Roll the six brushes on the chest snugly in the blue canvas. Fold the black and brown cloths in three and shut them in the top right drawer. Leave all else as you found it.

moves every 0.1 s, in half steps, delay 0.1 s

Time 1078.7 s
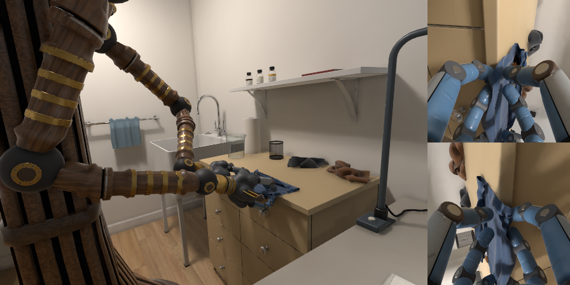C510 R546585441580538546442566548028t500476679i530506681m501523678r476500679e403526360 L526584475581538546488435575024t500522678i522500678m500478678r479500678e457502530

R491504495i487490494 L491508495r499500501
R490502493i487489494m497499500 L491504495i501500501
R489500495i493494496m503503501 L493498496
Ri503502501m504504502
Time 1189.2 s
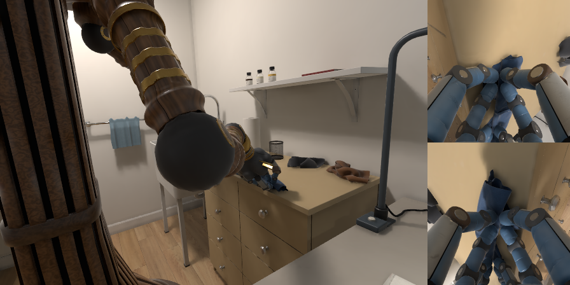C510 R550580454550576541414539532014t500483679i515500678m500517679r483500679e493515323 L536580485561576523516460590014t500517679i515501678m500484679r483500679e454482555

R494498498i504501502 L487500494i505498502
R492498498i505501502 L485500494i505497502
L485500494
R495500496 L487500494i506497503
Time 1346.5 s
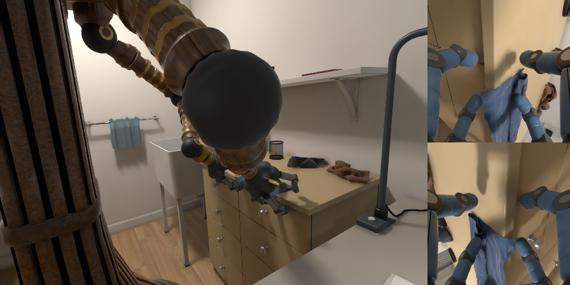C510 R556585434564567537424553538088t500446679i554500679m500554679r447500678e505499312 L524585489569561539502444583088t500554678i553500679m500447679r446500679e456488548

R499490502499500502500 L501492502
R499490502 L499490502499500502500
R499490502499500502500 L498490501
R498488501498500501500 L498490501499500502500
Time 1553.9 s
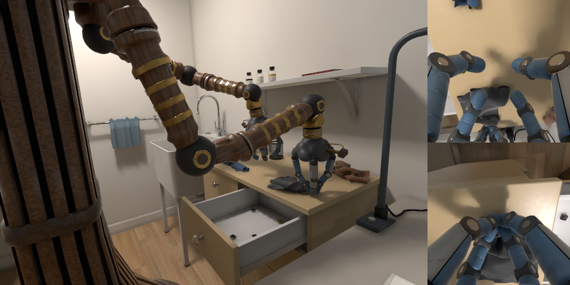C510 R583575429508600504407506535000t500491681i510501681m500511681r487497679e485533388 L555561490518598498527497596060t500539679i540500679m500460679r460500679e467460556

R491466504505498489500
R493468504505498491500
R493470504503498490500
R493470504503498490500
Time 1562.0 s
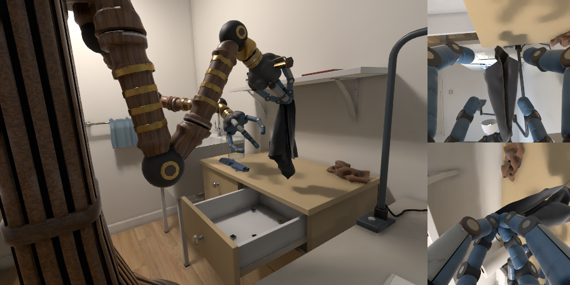C510 R565499443567564538425554539000t500492681i510501681m500512681r487498679e465537384 L540543486546557432545551573100t500560679i560500679m500440679r441500679e412488572

hold
hold
hold
hold
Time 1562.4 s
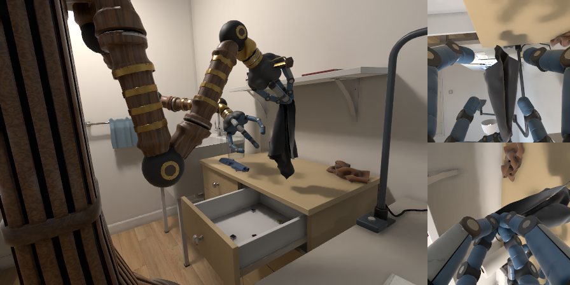C510 R565499443567564538425554539000t500492681i510501681m500512681r487498679e465537384 L540543486546557432545551573100t500560679i560500679m500440679r441500679e412488572

hold
hold
hold
hold
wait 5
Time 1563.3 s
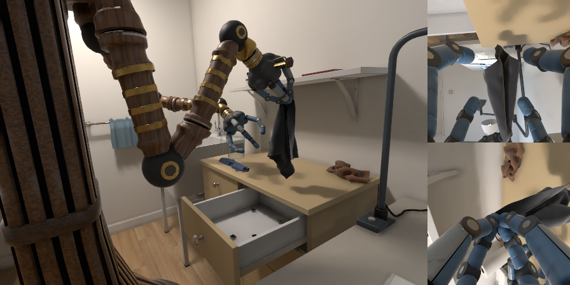C510 R565499443567564538425554539000t500492681i510501681m500512681r487498679e465537384 L540543486546557432545551573100t500560679i560500679m500440679r441500679e412488572

Re508498494
hold
hold
hold
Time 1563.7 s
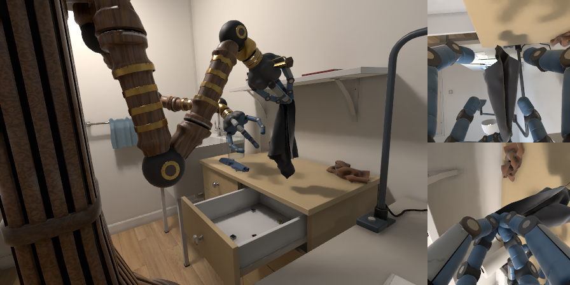C510 R565499443567564538426554539000t500492681i510501681m500512681r487498679e466537383 L540543486546557432545551573100t500560679i560500679m500440679r441500679e412488572

Re508500494
hold
hold
Re509498492
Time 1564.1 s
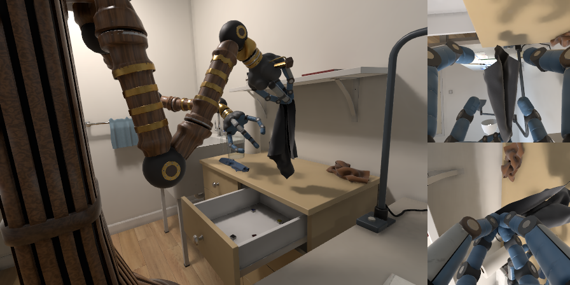C510 R565499443567564538426554539000t500492681i510501681m500512681r487498679e466537383 L540543486546557432545551573100t500560679i560500679m500440679r441500679e412488572

hold
hold
Re509498492
hold
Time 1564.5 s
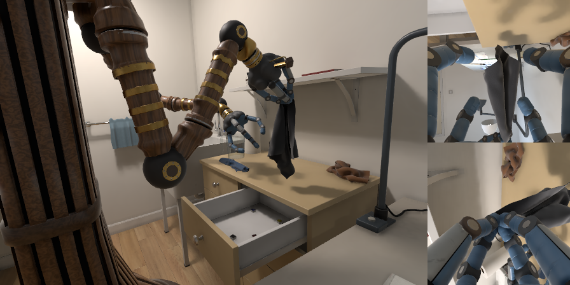C510 R565499443566564538425554539000t500492681i510501681m500512681r487498679e467537381 L540543486546557432545551573100t500560679i560500679m500440679r441500679e412488572

hold
Re512498489
R499498498
hold
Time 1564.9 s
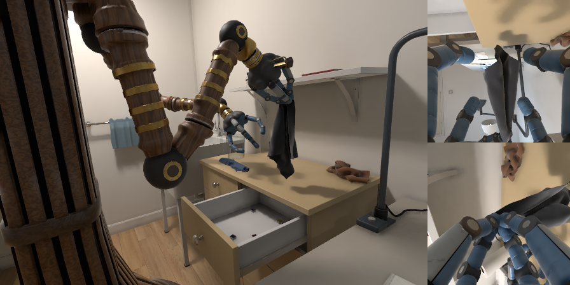C510 R565499443567564538426554539000t500492681i510501681m500512681r487498679e468537380 L540543486546557432545551573100t500560679i560500679m500440679r441500679e412488572

Re512498487
hold
Re516498482
hold
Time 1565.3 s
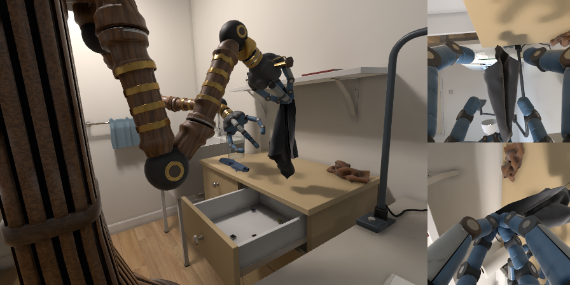C510 R565499443567564538426554539000t500492681i510501681m500512681r487498679e470537377 L540543486546557432545551573100t500560679i560500679m500440679r441500679e412488572

Re516496480
Re520494475
Re521494473
Re522494473
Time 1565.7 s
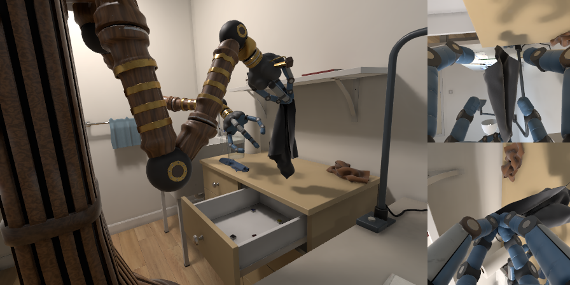C510 R565499443567564538426554539000t500492681i510501681m500512681r487498679e472536373 L540543486546557432545551573100t500560679i560500679m500440679r441500679e412488572

Re525494470
Re527492464
Re530488461
Re533486458
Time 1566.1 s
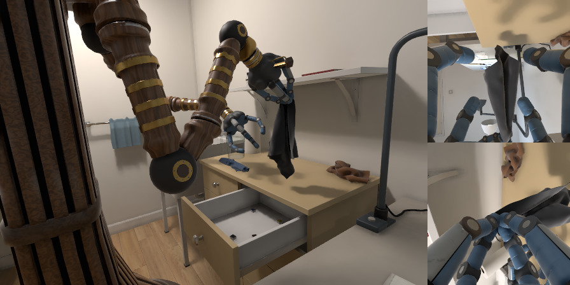C510 R565499443567564538426554539000t500492681i510501681m500512681r487498679e477535366 L540543486546557432545551573100t500560679i560500679m500440679r441500679e412488572

Re536484454
Re539482451
Re539478451
Re539476451
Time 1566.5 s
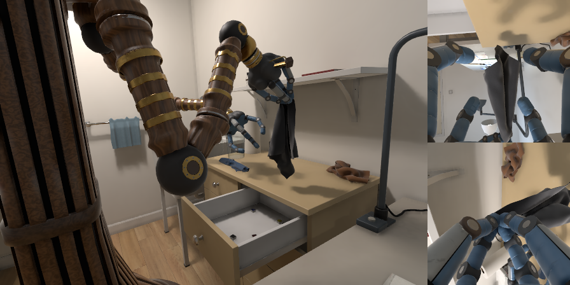C510 R565499443567564538426554539000t500492681i510501681m500512681r487498679e484531356 L540544486546557432545551573100t500560679i560500679m500440679r441500679e412488572

Re541474452
Re543472452 L498500499
Re543468452
Re543466454
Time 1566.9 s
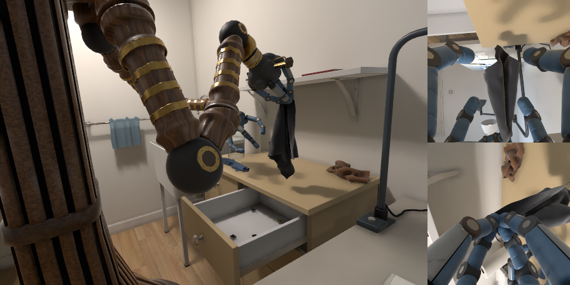C510 R565499443567564538426554539000t500492681i510501681m500512681r487498679e493525346 L540544486546557432545551573100t500560679i560500679m500440679r441500679e412488572

Re542464456
Re542462458
Re543460460
Re543458460
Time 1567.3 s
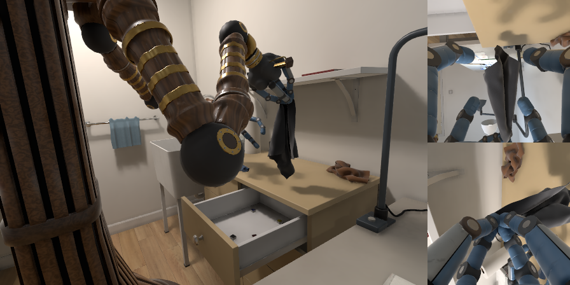C510 R565499443567564538426554539000t500492681i510501681m500512681r487498679e501517336 L540544486546557432545551573100t500560679i560500679m500440679r441500679e412488572

Re542456462
Re542454464
Re541452466
Re541450468
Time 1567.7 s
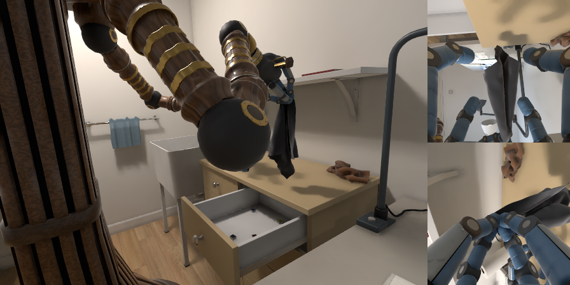C510 R565499443567564538426554539000t500492681i510501681m500512681r487498679e510508328 L540544486546557432545551573100t500560679i560500679m500440679r441500679e412488572

Re540448470
Re539446472
Re538444476 L498498499
Re538444478
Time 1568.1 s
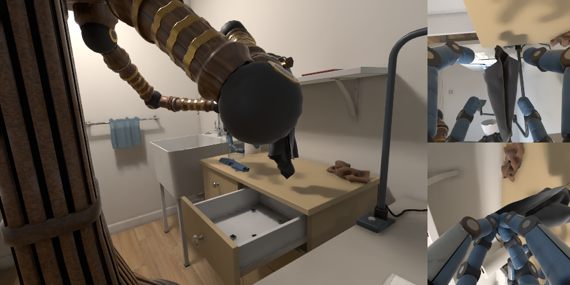C510 R565499443567564538426554539000t500492681i510501681m500512681r487498679e519496321 L540544486546557432545551573100t500560679i560500679m500440679r441500679e412488572

Re539442480
Re534446485 Lt500496500i496500500m500504500r504500500
R499496502501502504500 L496498499498500499500t500491500i490500500m500510500r510500500
R499498504500504506500 L497498497498498499500t500488500i488500500m500513500r512500500
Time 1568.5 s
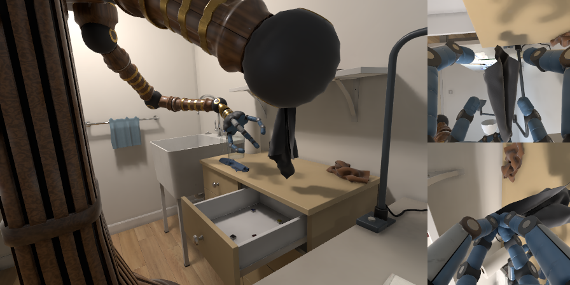C510 R566499443566565538425553540000t500492681i510501681m500512681r487498679e525486318 L540543486546557432545552573092t500556679i556500679m500444679r444500679e412489572

R498498506500506508500 L495498496t500499500i498500500m500502500r502500500
R500496506502508509500 L494498498498496499500t500496499i493500498m500507498r506500498
R500498506502508509500e521492521 L494498498498494499500t500497500i496500500m500504500r503500500
R502498507501510511500e529484521 L495498494499494498500t500498500i497500500m500504500r503500500
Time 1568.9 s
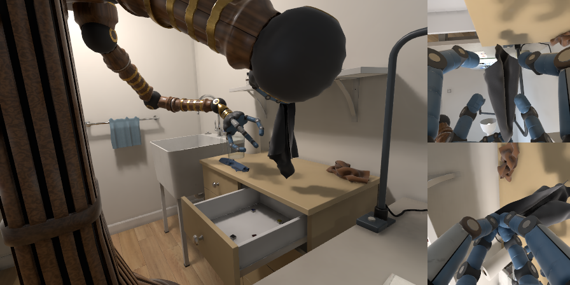C510 R566499444564569535424548544000t500492681i510501681m500512681r487498679e528486323 L540544485548556432543553574076t500549678i547500678m500453678r452500678e410489572

R504498509500510513500 L493498494499494498500t500496499i494500499m500507498r506500499
R504498509502512513500 L493498494496494499500t500498500i499500500m500501500r502500500
R501496511502514515500 L493498494496494499500i498500500m500503500r502500500
R503496511502514515500 L492498491496494499500t500502501i502500501m500497501r498500501
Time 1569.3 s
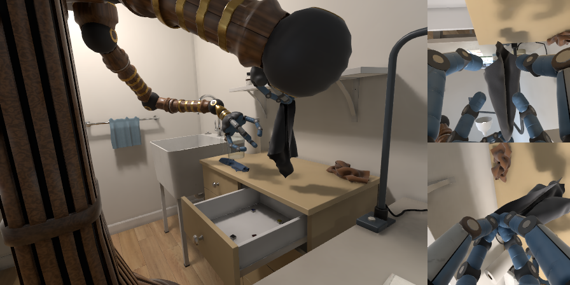C510 R567499446559575530424539552000t500492681i510501681m500512681r487498679e533486330 L539543484551554434540553574070t500546678i545500678m500456678r455500678e407491571

R505498512501514517500 L492498493497492497500t500500501i499500500m500501500r501500500
R505498510503516520500e522500540 L492498493497492497500i501500500m500498500r499500500
R503496511503518520500e530480532 L492498491496492499500
R505496512503518520500e536462525 L492498491496490499500
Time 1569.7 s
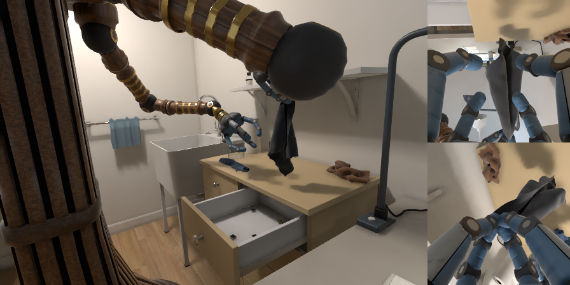C510 R568499449551582525426527561000t500492681i510501681m500512681r487498679e538485337 L538543483556552435536555575071t500546679i545500678m500455678r454500678e403494570

R505498510502518521500e536456521 L492498491496490499500
R504498509503520524500e533458516 L492498491496492499500
R502496507503520524500e530458513 L492498491497492497500
R503496505504520522500e525460507 L492500491497492497500
